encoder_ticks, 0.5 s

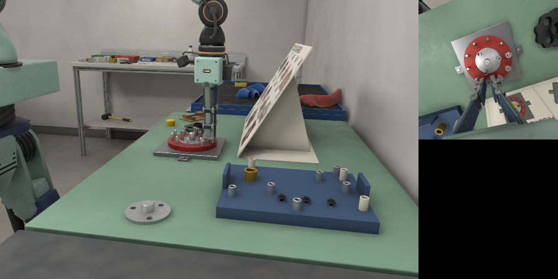R joints -27 43 -10 103 12 35 14, 497 161 905, 0 0 -100, 8 100 0, 13. Torso joints 438. Base. Camera 623 -681 1137, -14 95 -29, 99 15 2
1745,2537,1935,3220,2180,2449,2210,13,438,0,0,2048

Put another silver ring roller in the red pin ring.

1745,2538,1936,3221,2180,2447,2210,28,438,0,0,2048
